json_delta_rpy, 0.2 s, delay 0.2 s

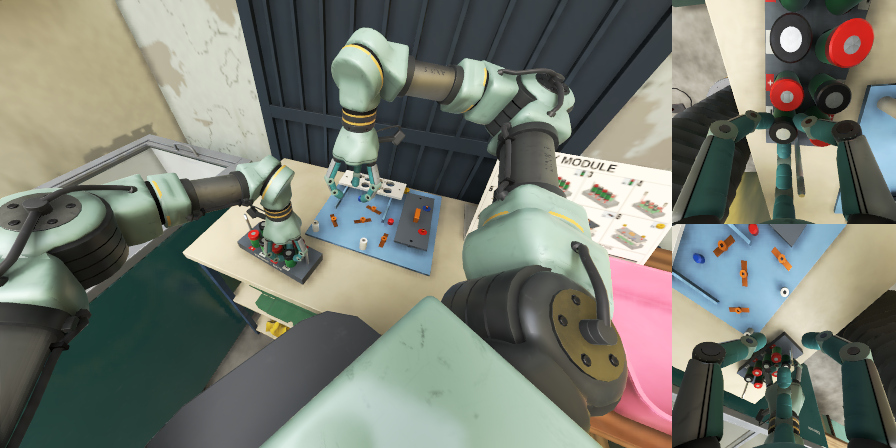R 391 -331 1065, 0 0 -100, -64 77 0, 47, tips 0 -32 146, 27 16 147, -27 16 146. L 448 -164 892, -2 2 -100, 82 -56 -3, 26, tips 0 20 146, 18 -10 146, -18 -10 146. Base. Head -37 47. Camera 90 -52 1392, 54 -41 -73, -60 -80 0

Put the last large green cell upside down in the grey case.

{"right": {"grip": 0.25, "thumb": {"thumb_x": 0.0, "thumb_y": 2.4, "thumb_z": -0.5}, "index": {"index_x": -2.7, "index_y": -1.6, "index_z": -1.0}, "middle": {"middle_x": 3.1, "middle_y": -1.7, "middle_z": -1.0}}, "left": {"grip": 0.20, "thumb": {"thumb_x": 0.0, "thumb_y": 5.7, "thumb_z": 1.8}, "index": {"index_x": 7.9, "index_y": -4.1, "index_z": 2.8}, "middle": {"middle_x": -8.4, "middle_y": -4.7, "middle_z": 2.8}}}
